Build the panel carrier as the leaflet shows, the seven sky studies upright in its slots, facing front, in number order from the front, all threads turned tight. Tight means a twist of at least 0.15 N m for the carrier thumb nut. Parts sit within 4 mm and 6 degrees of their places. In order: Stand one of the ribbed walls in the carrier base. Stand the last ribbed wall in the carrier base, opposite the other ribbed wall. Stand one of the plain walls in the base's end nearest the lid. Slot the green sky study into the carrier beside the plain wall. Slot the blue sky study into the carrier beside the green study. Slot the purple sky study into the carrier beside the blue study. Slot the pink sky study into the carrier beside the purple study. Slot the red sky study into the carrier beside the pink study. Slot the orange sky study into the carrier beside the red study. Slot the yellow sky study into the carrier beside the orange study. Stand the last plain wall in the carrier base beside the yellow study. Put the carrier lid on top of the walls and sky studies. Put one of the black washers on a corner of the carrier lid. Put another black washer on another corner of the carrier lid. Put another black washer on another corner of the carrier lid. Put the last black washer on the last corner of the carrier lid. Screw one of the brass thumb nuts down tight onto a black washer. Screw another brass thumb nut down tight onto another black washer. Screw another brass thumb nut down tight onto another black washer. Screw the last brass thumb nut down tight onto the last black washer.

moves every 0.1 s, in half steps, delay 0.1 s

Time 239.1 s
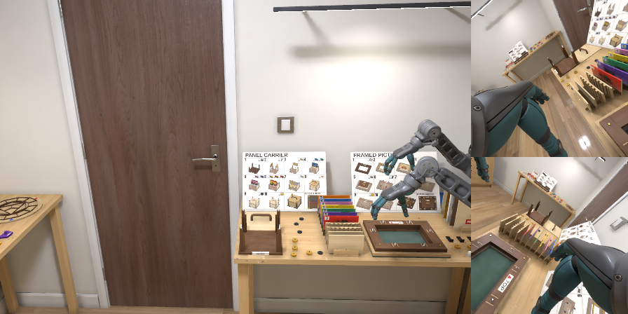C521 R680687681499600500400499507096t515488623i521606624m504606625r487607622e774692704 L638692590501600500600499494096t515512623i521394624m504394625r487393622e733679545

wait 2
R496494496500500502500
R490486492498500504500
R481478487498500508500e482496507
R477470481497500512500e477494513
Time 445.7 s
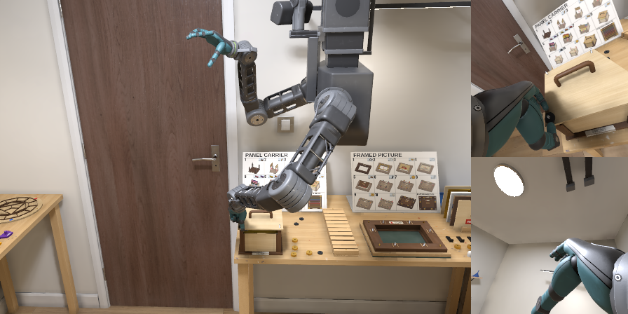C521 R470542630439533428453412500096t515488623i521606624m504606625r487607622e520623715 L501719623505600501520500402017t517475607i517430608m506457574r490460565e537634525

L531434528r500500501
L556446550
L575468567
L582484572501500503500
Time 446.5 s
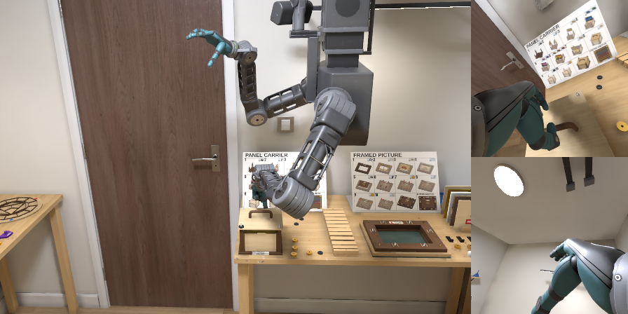C521 R470542630439533428453412500096t515488623i521606624m504606625r487607622e520623715 L527707646503600501520500402017t517475607i517430608m506457574r490460566e540644532

L583514573
L582524572501500503500
L577540569
L572554565e537544563
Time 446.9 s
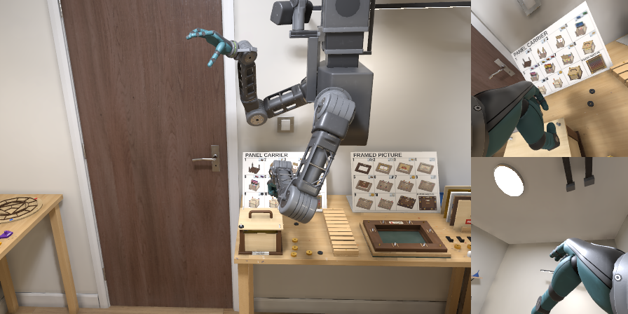C521 R470542630439533428453412500096t515488623i521606624m504606625r487607622e520623715 L544711661502600500520500402017t517475607i517430608m506457574r490460566e546656546

L566566559e538536562
L561574553501500503500e543532558
L557582548e544530556
L552588545
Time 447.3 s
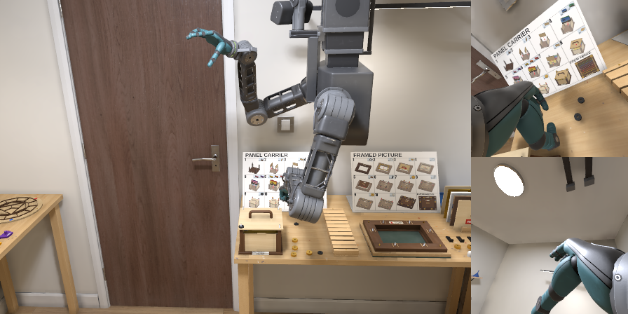C521 R470542630439533428453412500096t515488623i521606624m504606625r487607622e520623715 L558726674501600500520500402017t517475607i517430608m506457574r490460566e555664559

L539584536
L527576525
L514554512
L505526503
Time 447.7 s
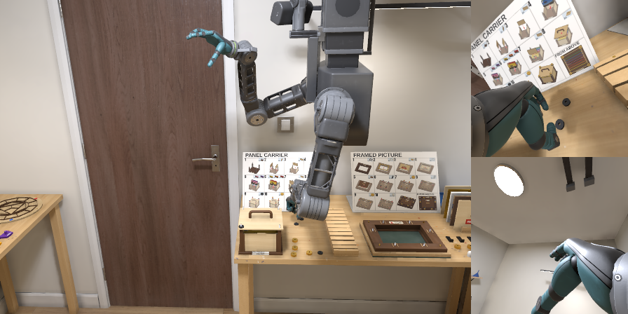C521 R470542630439533428453412500096t515488623i521606624m504606625r487607622e520623715 L566744681501600500520500402017t517475607i517430608m506457574r490460566e564669570

L500508500
hold
hold
L500500500
L498510499499500502500
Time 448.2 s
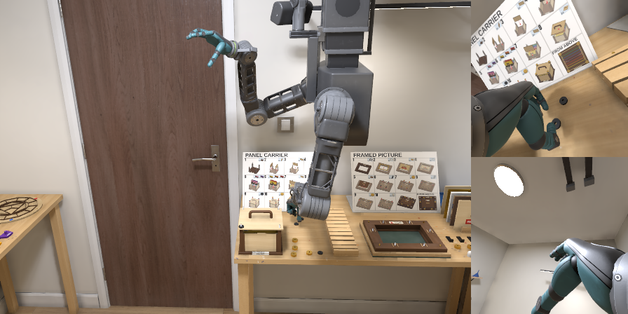C521 R470542630439533428453412500096t515488623i521606624m504606625r487607622e520624715 L566745681501600501520500402017t517475607i517430608m506457574r490460566e564669571

L498520499
L498526499
L497526498
L497524501
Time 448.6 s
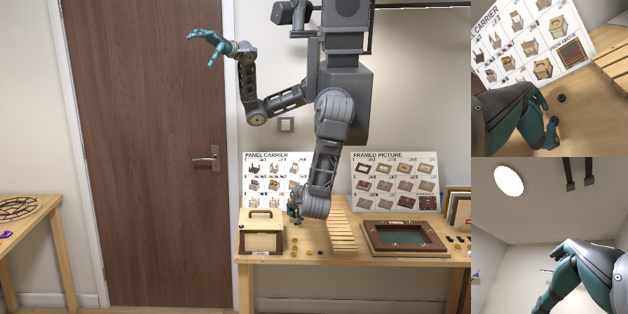C521 R470542630439533428453412500096t515488623i521606624m504606625r487607622e520624715 L565749680500600500520500402017t517475607i517430608m506457574r490460566e565669572

L499518502
L502510501
hold
hold
